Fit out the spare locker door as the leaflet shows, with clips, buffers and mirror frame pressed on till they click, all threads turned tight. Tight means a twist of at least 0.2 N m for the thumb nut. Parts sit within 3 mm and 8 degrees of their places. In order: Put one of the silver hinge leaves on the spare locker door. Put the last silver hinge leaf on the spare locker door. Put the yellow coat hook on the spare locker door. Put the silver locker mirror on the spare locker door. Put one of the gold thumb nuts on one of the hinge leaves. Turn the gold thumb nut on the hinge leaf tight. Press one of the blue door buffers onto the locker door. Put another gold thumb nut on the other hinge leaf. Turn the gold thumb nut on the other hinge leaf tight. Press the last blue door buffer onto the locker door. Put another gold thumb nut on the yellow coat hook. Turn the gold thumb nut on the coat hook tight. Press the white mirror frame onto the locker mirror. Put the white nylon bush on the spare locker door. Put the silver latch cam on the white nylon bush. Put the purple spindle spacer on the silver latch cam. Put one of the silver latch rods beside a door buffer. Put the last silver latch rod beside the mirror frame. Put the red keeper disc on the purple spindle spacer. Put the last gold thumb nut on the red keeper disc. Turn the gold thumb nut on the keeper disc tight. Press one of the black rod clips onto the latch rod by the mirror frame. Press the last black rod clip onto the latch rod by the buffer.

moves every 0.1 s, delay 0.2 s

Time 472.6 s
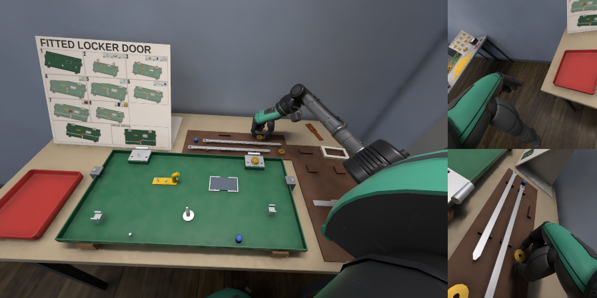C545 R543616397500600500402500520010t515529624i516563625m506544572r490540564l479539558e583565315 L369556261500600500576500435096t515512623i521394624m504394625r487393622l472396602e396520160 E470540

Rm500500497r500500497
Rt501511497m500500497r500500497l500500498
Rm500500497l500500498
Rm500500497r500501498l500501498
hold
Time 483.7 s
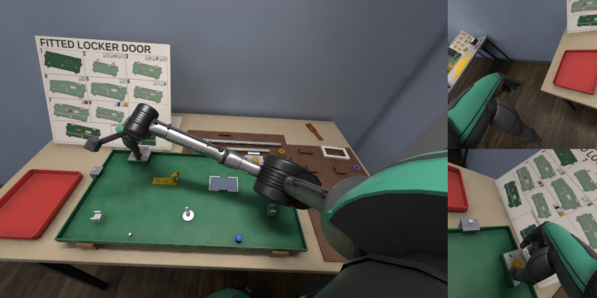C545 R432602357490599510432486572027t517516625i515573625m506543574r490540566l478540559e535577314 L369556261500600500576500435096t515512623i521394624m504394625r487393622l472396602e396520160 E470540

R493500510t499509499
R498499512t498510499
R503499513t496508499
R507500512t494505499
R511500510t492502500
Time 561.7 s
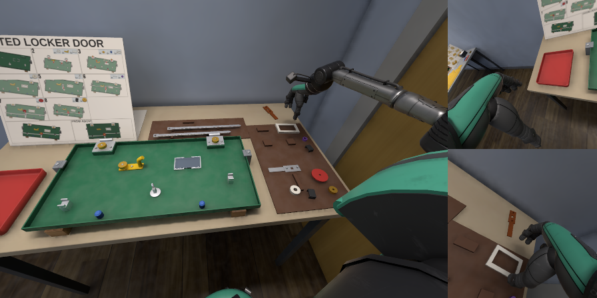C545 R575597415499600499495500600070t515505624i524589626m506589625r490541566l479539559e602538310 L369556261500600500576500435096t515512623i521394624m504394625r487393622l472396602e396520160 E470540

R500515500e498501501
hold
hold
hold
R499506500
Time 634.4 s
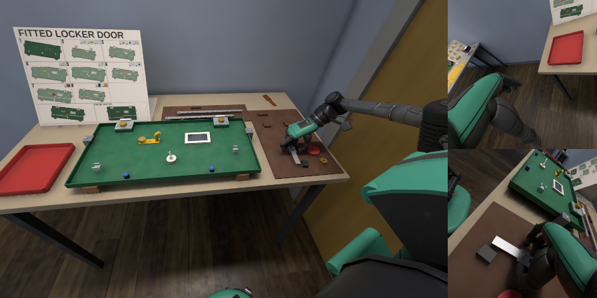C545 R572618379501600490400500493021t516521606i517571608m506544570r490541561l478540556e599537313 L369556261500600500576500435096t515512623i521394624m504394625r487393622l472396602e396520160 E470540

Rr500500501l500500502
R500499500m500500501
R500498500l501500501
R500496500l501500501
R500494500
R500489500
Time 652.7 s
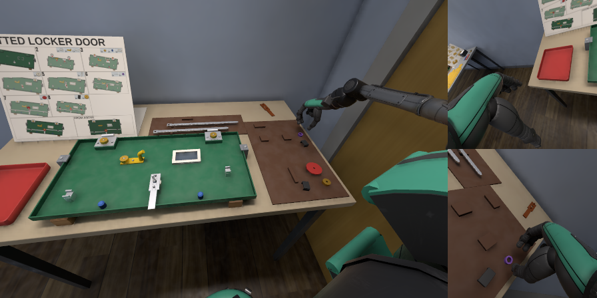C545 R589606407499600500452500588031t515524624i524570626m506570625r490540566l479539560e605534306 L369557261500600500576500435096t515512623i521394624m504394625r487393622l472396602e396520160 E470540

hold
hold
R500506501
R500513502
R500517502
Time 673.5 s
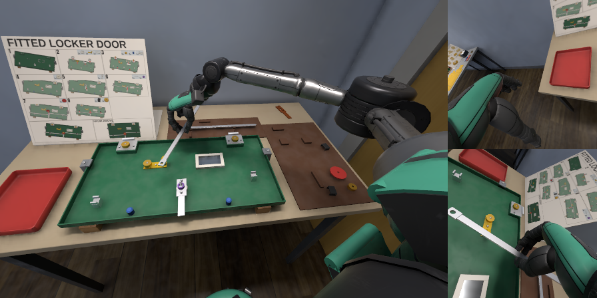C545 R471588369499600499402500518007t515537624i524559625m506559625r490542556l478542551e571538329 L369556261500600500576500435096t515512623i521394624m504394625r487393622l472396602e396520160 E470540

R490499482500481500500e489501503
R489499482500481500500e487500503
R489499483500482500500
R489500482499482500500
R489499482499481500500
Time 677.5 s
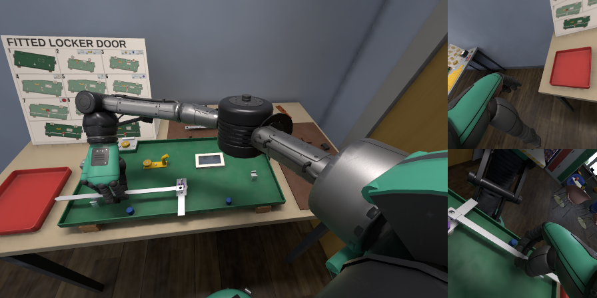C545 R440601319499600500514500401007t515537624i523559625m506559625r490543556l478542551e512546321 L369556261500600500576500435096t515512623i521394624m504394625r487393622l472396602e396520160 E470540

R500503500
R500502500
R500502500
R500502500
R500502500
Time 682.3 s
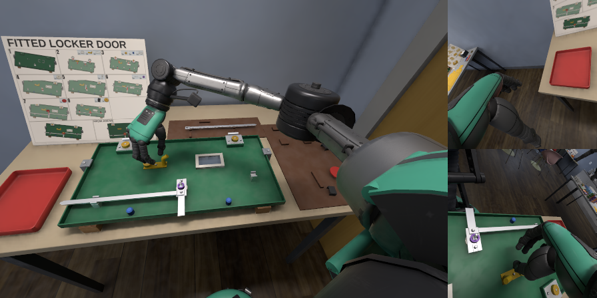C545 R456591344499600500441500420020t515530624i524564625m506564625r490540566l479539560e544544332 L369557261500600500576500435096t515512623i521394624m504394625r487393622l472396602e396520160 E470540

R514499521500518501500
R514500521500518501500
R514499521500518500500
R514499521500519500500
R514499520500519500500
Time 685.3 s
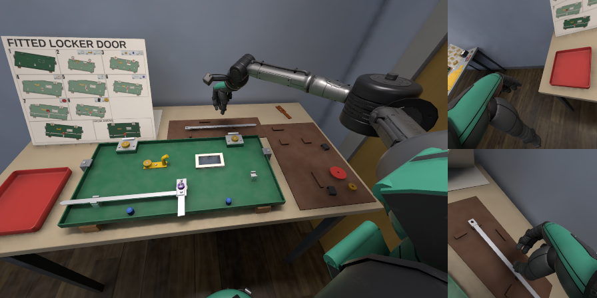C545 R501595411500600500459500591020t515530624i524564625m506564625r490540566l479539560e572537329 L369556261500600500576500435096t515512623i521394624m504394625r487393622l472396602e396520160 E470540

R500523500501514500500
R500516500500509500500
hold
hold
R500500499
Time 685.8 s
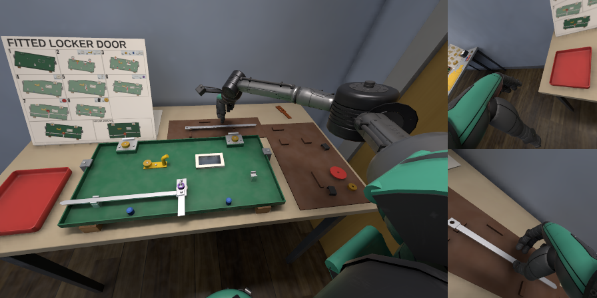C545 R502606413499600500486500599020t515530624i524564625m506564625r490540566l479539560e567541330 L369556261500600500576500435096t515512623i521394624m504394625r487393622l472396602e396520160 E470540

hold
R500503500
R500509500e497500501
R500514500
R500516500
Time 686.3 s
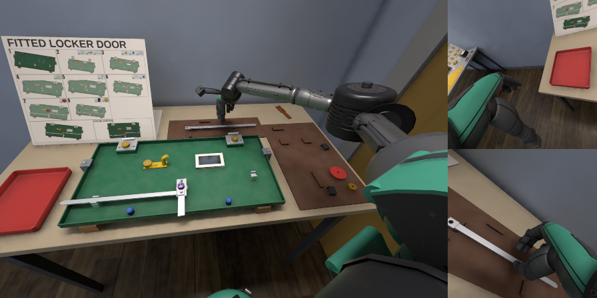C545 R502607413500600500486500599020t515530624i524564625m506564625r490540566l479539560e567542330 L369556261500600500576500435096t515512623i521394624m504394625r487393622l472396602e396520160 E470540

R500516499
R500513499
R500508500
hold
R500501500
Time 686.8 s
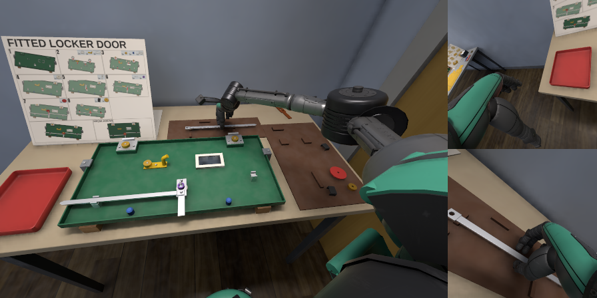C545 R502615413500600500486500599020t515530624i524564625m506564625r490540566l479539560e565544330 L369557261500600500576500435096t515512623i521394624m504394625r487393622l472396602e396520160 E470540

hold
hold
Rt500505500i500496500m500495500
hold
Rt500505500i500495500m500495500
Rt500505500i500495500m500495500
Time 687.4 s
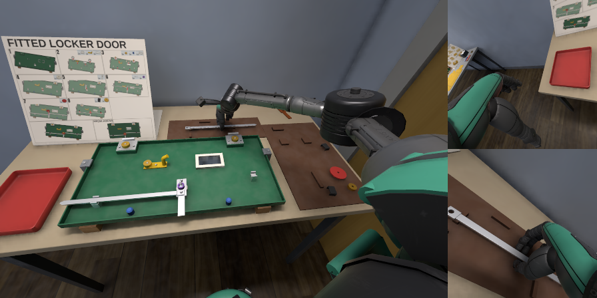C545 R502616413500600500486500599015t515532625i524562625m506562625r490540566l479539560e564545330 L369557261500600500576500435096t515512623i521394624m504394625r487393622l472396602e396520160 E470540

Rt500505500i500495500m500501500
Rt501504498i500499499m500499499r500500499l500500499
Rt501509496i499497498m500496497r500500498l500500498
Rt502514494i498494497m499493497r500500497l501500497
Rr500500497
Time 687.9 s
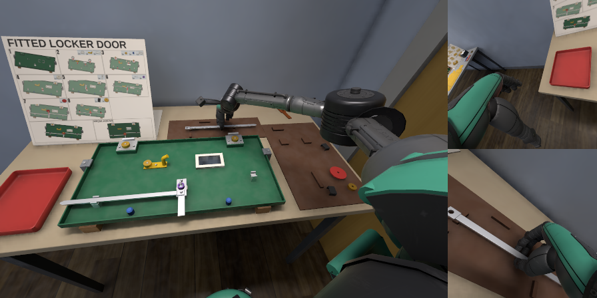C545 R502616413500600500486500599009t515535625i524559626m506560625r490540566l478539559e564545330 L369557261500600500576500435096t515512623i521394624m504394625r487393622l472396602e396520160 E470540

Rt501513496i499493498r500500497l501501497
Rr500500497
Rt501512496r500500497l500500498
Rr500500497l500500498
R500495500
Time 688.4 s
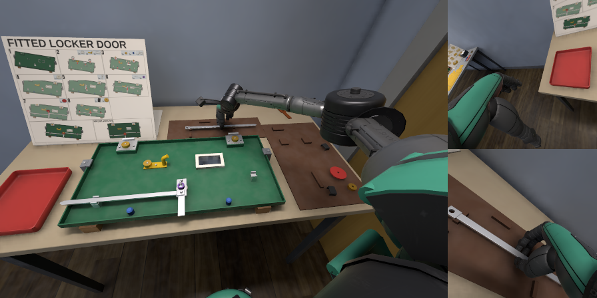C545 R502616413500600500486500599007t515536624i524559625m506559625r490540561l479540555e564545330 L369557261500600500576500435096t515512623i521394624m504394625r487393622l472396602e396520160 E470540

R500488500r500501498l500501498
R500478500
R501469499
R500461500r499501499l500501498
R500457500e506483501
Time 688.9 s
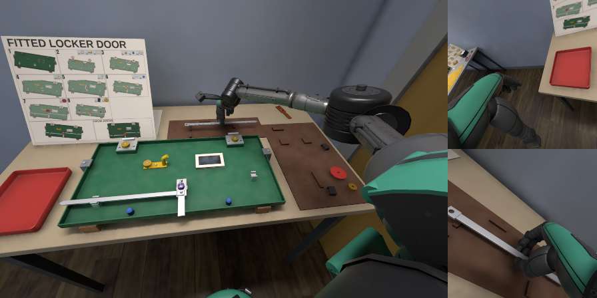C545 R502610413500600500486500599007t515536624i524559625m506559625r491541558l479541552e566543330 L369557261500600500576500435096t515512623i521394624m504394625r487393622l472396602e396520160 E470540

R500458500e505482501
R500463499r500501499
R500475500
R500488500
hold
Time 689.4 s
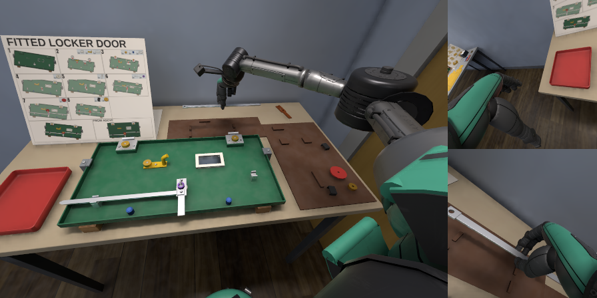C545 R503589413500600500486499599007t515536624i524559625m506559625r490542556l478542551e569535330 L369556261500600500576500435096t515512623i521394624m504394625r487393622l472396602e396520160 E470540

hold
hold
B497502500
B488506500
B476511500
B465515500
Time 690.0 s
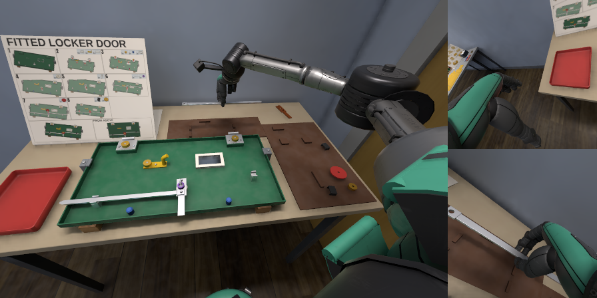C545 R502588413500600500486500599007t515536624i524559625m506559625r490542556l478542551e569534329 L369556261500600500576500435096t515512623i521394624m504394625r487393622l472396602e396520159 E470540

B457519500
B453521501
B454521501
B460518500
B469514500
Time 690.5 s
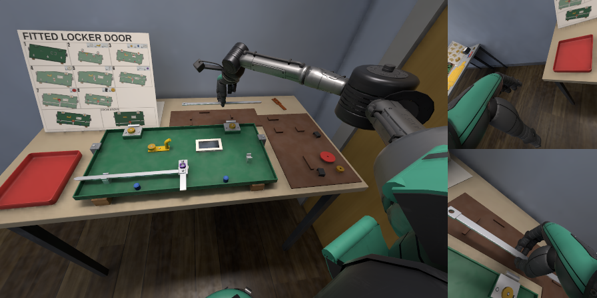C545 R502587413500600500486500599007t515536624i524559625m506559625r490542556l478542551e569534331 L369556261500600500576500435096t515512623i521394624m504394625r487393622l472396602e395520160 E470540

B480509500
hold
hold
hold
hold
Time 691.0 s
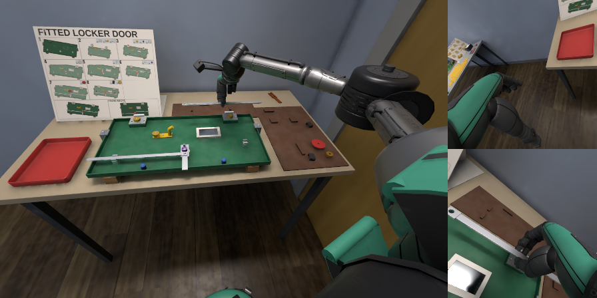C544 R502587413500600501486499599007t515536624i524559625m506559625r490542556l478542551e569534331 L369556261500600501576501435096t515512623i521394624m504394625r487393622l472396602e396520161 E470540

hold
hold
hold
hold
R501500493t500512496i498492497m500494498r500501499
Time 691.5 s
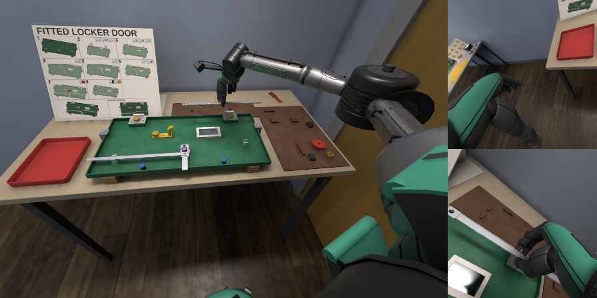C545 R502587413500600500486500599007t515536624i524559625m506559625r490542556l478542551e569534331 L369556261500600500576500435096t515512623i521394624m504394625r487393622l472396602e396520160 E470540

R502499483
R503498471
R504499463
R505500457
R505500454
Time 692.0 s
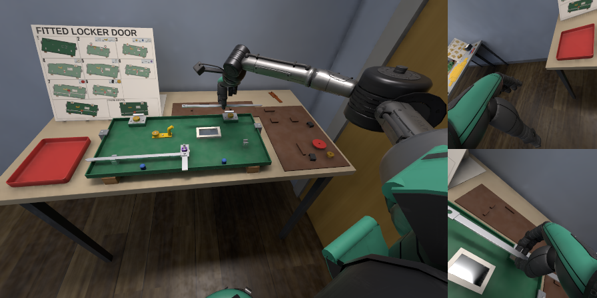C545 R503587406500600500486499599007t514536624i523558625m506559625r490543556l478542550e575534328 L369556261500600500576500435096t515512623i521394624m504394625r487393622l472396602e396520160 E470540

R505503452
R505508454
R505518464e514501491
R503528476e507504495
R501528488e503505498
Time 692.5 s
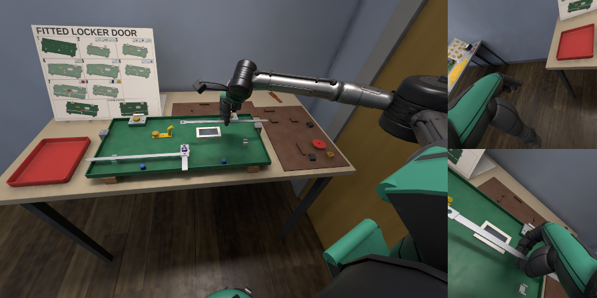C545 R506589382499600501486499599007t514536624i523558625m506559625r490543556l478542550e588534321 L369556261500600500576500435096t515512623i521394624m504394625r487393622l472396602e396520160 E470540

R501523496499499500500e499504500
R500511500
R500503499
hold
hold
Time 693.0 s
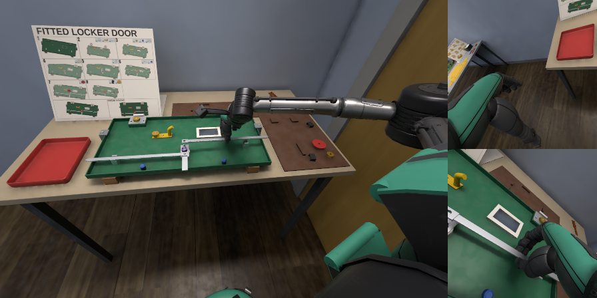C545 R507601376499600500485500599007t514536624i523558625m506559625r490543556l478542550e590536320 L369556261500600500576500435096t515512623i521394624m504394625r487393622l472396602e396520160 E470540

R499501500501503497500
R498503499501506495500
R498504499
R500504500t502512497i499493498m500493497
R500503499500500499500
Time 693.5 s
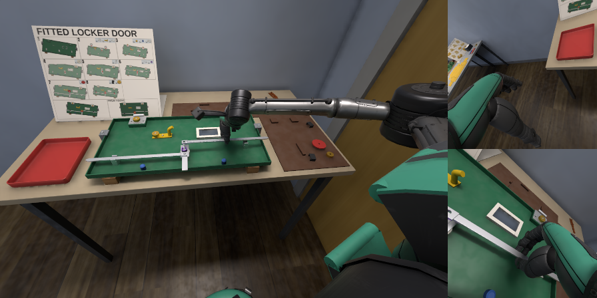C545 R506602375503600501489500599007t514536624i523558625m506559625r490543556l478542550e587537322 L369556261500600500576500435096t515512623i521394624m504394625r487393622l472396602e396520160 E470540

R500502499
R500502500
R500502500
R500502500
R500502500
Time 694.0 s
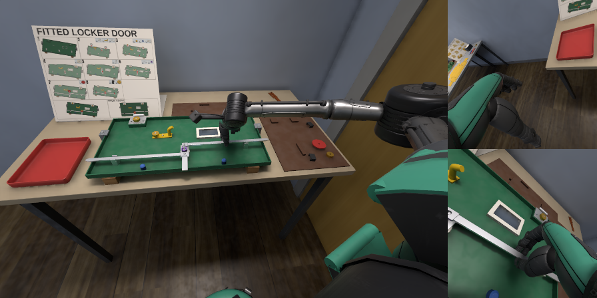C545 R506604375505600501490500600007t514536625i523558625m506559625r490543556l478542550e586538322 L369556261500600500576500435096t515512623i521394624m504394625r487393622l472396602e396520160 E470540

hold
hold
hold
hold
R500501501
hold
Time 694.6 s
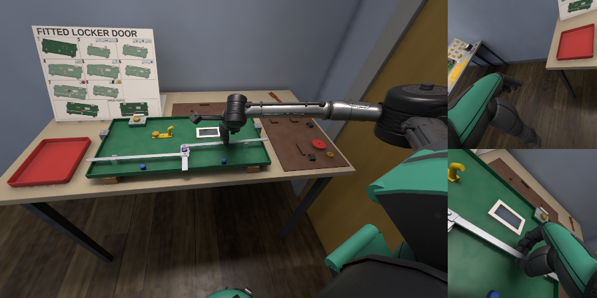C545 R506605375505600501490500600007t514536625i523558625m506558625r490543556l478542550e586538323 L369556261500600500576500435096t515512623i521394624m504394625r487393622l472396602e396520160 E470540

R500501500t503513495
R499499499
hold
R500499498
R501499498
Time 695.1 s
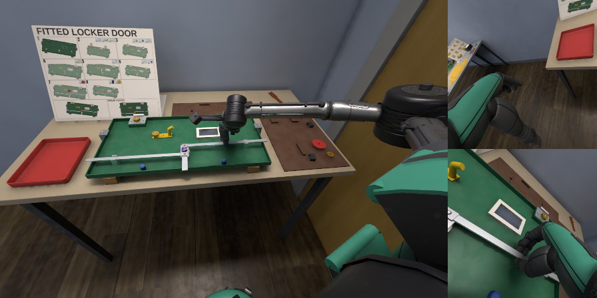C545 R506605375505600501490500600007t514536624i523558625m506558625r490543556l478542550e586538322 L369556261500600500576500435096t515512623i521394624m504394625r487393622l472396602e396520160 E470540

hold
R502499499
R502499500
Rt502511496
R500499501
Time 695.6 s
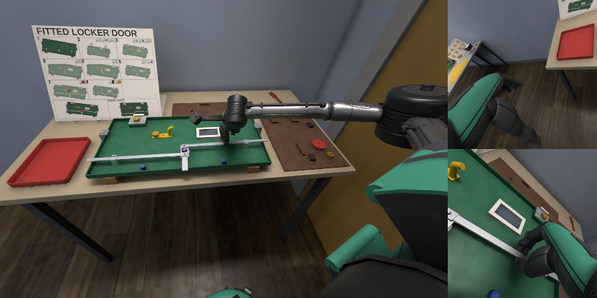C545 R507605375505600501490500600007t515536624i523558625m506559625r490543556l478542550e586538322 L369556261500600500576500435096t515512623i521394624m504394625r487393622l472396602e396520160 E470540

hold
hold
R499499499
hold
hold
hold
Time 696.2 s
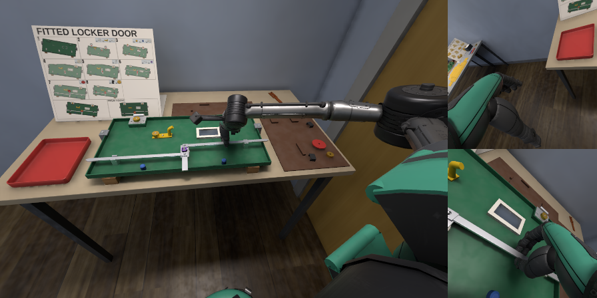C545 R506605375505600501490500600007t515536624i523558625m506559625r490543556l478542550e586538322 L369556261500600500576500435096t515512623i521394624m504394625r487393622l472396602e396520160 E470540

R500500500
R500501500500500501500
R501501499
R501501499
hold
R500500500
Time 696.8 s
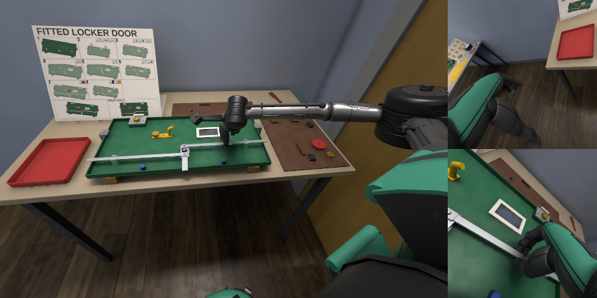C545 R506606375504600501490500600007t515536624i523558625m506559625r490543556l478542550e586538322 L369556261500600500576500435096t515512623i521394624m504394625r487393622l472396602e396520160 E470540

hold
hold
Rt501506499i500497499m500497499
Rt500501500i500500501m500499500
R500498499t500499500i500501500m500501500
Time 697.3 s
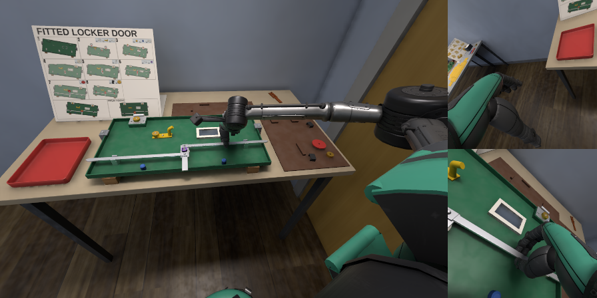C545 R506606375504600501490500600007t515536624i523558625m506559625r490543556l478542550e586538322 L369556261500600500576500435096t515512623i521394624m504394625r487393622l472396602e396520160 E470540

R500497499t500499500i500502500m500502500
R500494500t500498499i500502499m500502499
R500489500t500497500i500503500m500502500
R500483500m500503500r500499501l500499501
R500478500t501498500i500502500m500502500r500499502l501497503
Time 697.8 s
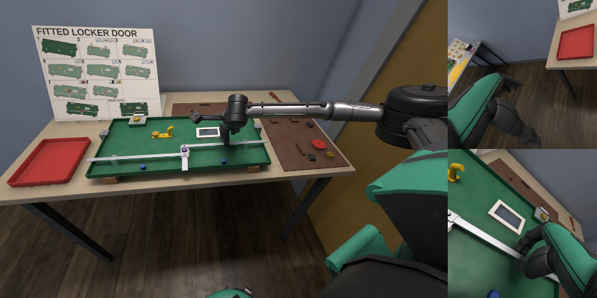C545 R506604375504600501490499600013t514533624i523560625m507561625r490543556l478542550e587538322 L369556261500600500576500435096t515512623i521394624m504394625r487393622l472396602e396520160 E470540

R500474500t501499500r500499505l500499504
R500474500r500499504l500499503
R500484500r500499507l500499505
R500494500r500499505
Rr500500504l501500504
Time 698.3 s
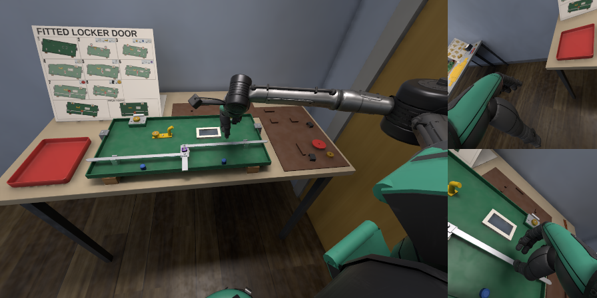C545 R506592375504600501490499600017t515531624i523563625m507564625r490541561l478540555e588535322 L369556261500600500576500435096t515512623i521394624m504394625r487393622l472396602e396520160 E470540

Rr500500502
R502500500t500496500i500503500m500503500
R512499502500498500500t500491500i500509500m500509500
R524499504500495500500t500486500i500514500m500513500
R537499505500493500500t500484500i500516500m500516500
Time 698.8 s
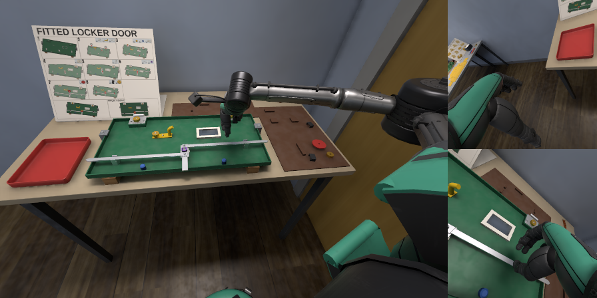C545 R507592375504600501490500599022t515528624i523565625m507565625r490540566l479539559e588535321 L369556261500600500576500435096t515512623i521394624m504394625r487393622l472396602e396520160 E470540

R546499507500491501500t500485500i500514500m500514500
R550499508500490501500
R550499508499490501500
R550499508499490501500
R550499508500490501500
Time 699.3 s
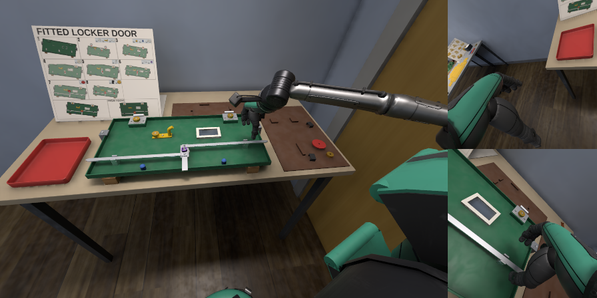C545 R529591379503600501475499597062t515508624i523585625m507586625r490540566l479539559e603533309 L369556261500600500576500435096t515512623i521394624m504394625r487393622l472396602e396520160 E470540

R551499508500490500500
R551499508499490500500e514499477
R551499509499490501500e511501480
R550499509500490501500e508501484
R550498508500490500500
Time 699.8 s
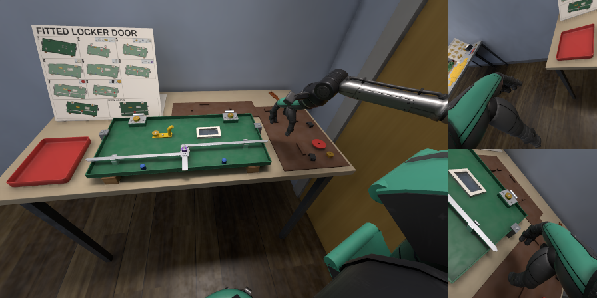C545 R557590383502600501457500590064t515507624i523586625m507586625r490540566l479539559e614529293 L369556261500600500576500435096t515512623i521394624m504394625r487393622l472396602e396519160 E470540

R551500508500489500500
R551500508500489500500
R550500508500490500500
R549504508500490501500
R546510508500490501500
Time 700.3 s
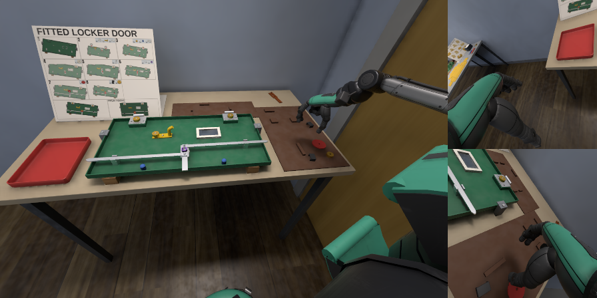C545 R584591388501600501441500581064t515507624i523586625m507586625r490540566l479539559e616530288 L369556261500600500576500435096t515512623i521394624m504394625r487393622l472396602e396520160 E470540

R534523506500490500500
R520533503500491500500
R509532501500493500500
R503525501500496499500
R500513500
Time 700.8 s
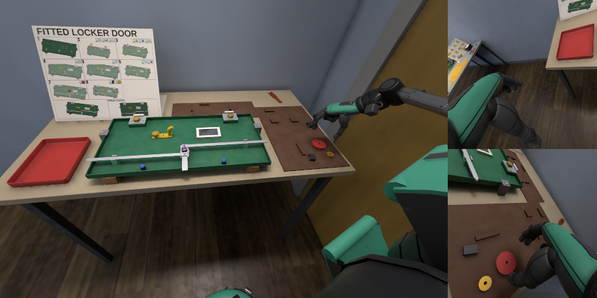C545 R602602391499600501428499569064t515507624i523586625m507586625r490540566l479539559e612532296 L369556261500600500576500435096t515512623i521394624m504394625r487393622l472396602e396520160 E470540

hold
R500500499
hold
hold
hold
R500506500
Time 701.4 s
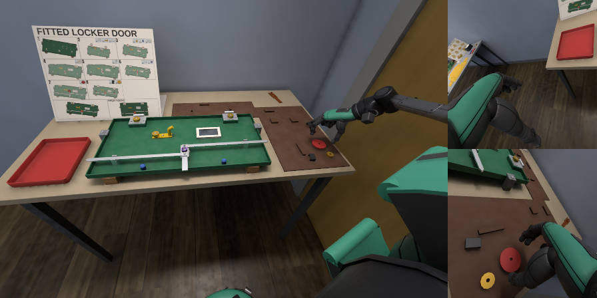C545 R603607391500600501426500567064t515507624i523586625m507586625r490540566l479539559e611533299 L369556261500600500576500435096t515512623i521394624m504394625r487393622l472396602e396520160 E470540

R500512500
R500516500
R499516500
R500514500
R500510500
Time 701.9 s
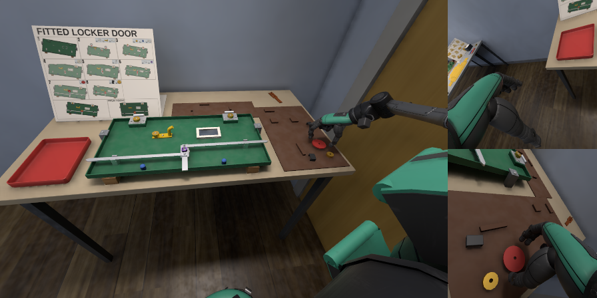C545 R602612391500600500426500567064t515507624i523586625m507586625r490540566l479539559e610533301 L369556261500600500576500435096t515512623i521394624m504394625r487393622l472396602e396520160 E470540

R500506500
hold
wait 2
Rt500507500i500495500m500495500
hold
Rt500506500i500495500m500495500
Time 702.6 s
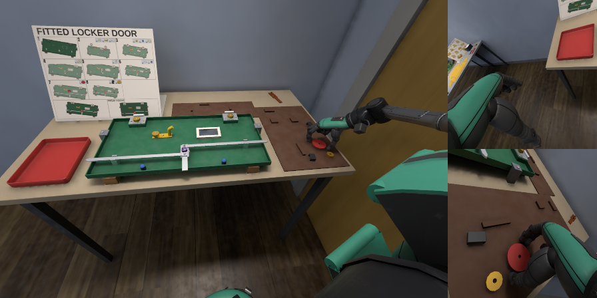C545 R602616391500600501426500567064t515507624i523586625m507586625r490540566l479539559e608534302 L369556261500600500576500435096t515512623i521394624m504394625r487393622l472396602e396520160 E470540

Rt500504500i500495500m500495500
Rt500504500i500495500m500495500
Rt500504500i500495500m500495500
Rt500499500i500501500m500495500
Rt500505500i500498500m500498500r500500499
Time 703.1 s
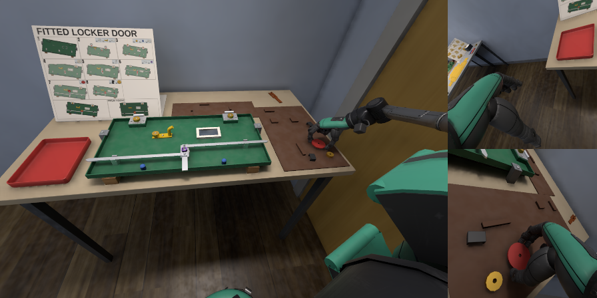C545 R602616391500600501426500567049t515514624i523578626m507578625r490540566l479539559e608534302 L369556261500600500576500435096t515512623i521394624m504394625r487393622l472396602e396520160 E470540

Rt501511499i500495499m500497499r500500497l500500498
Rt501517498i500492499m499495498
Rt501515498i499493499m499494498r500500497l501500497
Rt501515498i499492499m500492498r500500497
Rl501501498
Rr500500497l500500498
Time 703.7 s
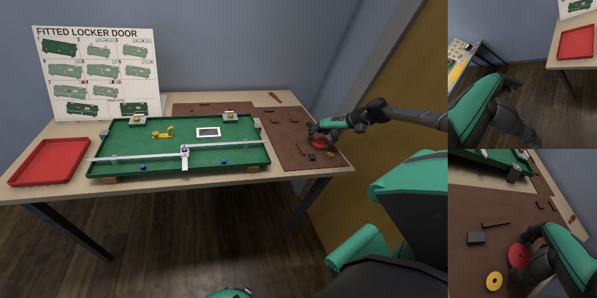C545 R602616391500600501426500567045t515516624i524577625m506577625r490540563l479539557e608534302 L369556261500600500576500435096t515512623i521394624m504394625r487393622l472396602e396520160 E470540

hold
R500495500r500500497l500500498
R500486500
R500473500500498501500
R499461500500495501500r499501498l500501498
R495455499500493500500
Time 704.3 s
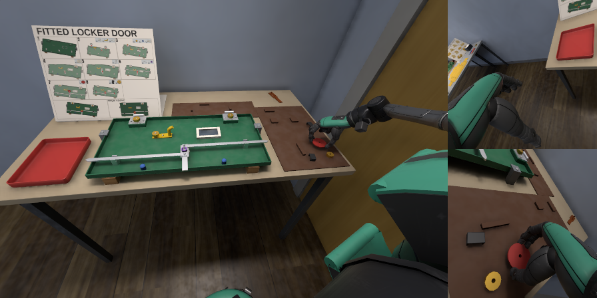C545 R603613391500600501426500567045t515516624i524576625m506576625r491540558l479540553e609534301 L369556261500600500576500435096t515512623i521394624m504394625r487393622l472396602e396520160 E470540

R485454497500492500500
R472464494500492500500r500502499l500501499
R458480492499491500500
R449492491499491500500e500502497
R447498490500491500500e499502499
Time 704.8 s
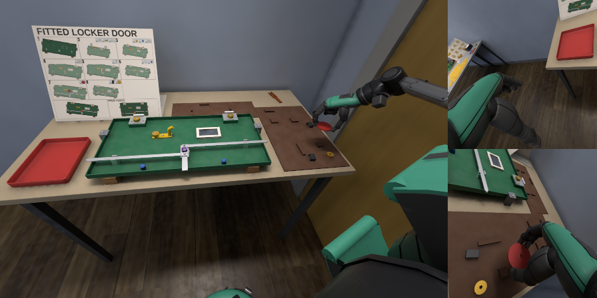C545 R596592390500600501418499558045t515516624i524576625m506576625r490541556l478541551e612531296 L369556261500600500576500435096t515512623i521394624m504394625r487393622l472396602e396520160 E470540

R448500490500491500500e498501502
R447499489500491501500e496499506
R447500489500491501500e494500508
R447500489500491500500
R447500490500491500500
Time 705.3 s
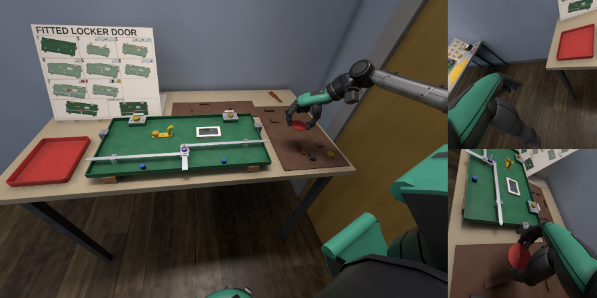C545 R568590384500600501410500543045t515516624i524576625m506576625r490543556l478542551e612531296 L369556261500600500576500435096t515512623i521394624m504394625r487393622l472396602e396520160 E470540

R447500490500491501500
R448500490500491501500
R448500489500491500500
R447499489500491500500
R447499489500491500500e480496523
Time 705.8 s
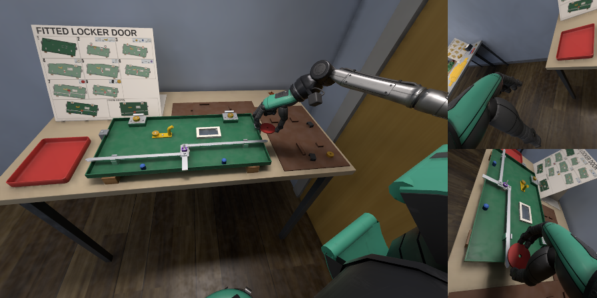C545 R539590379500600501404499527045t515516624i524576625m506576625r490543556l478542551e607531304 L369556261500600500576500435096t515512623i521394624m504394625r487393622l472396602e396520160 E470540

R447500489500491500500
R448499491500492500500
R448501490500492500500
R448499490500491501500
R448499489500491501500
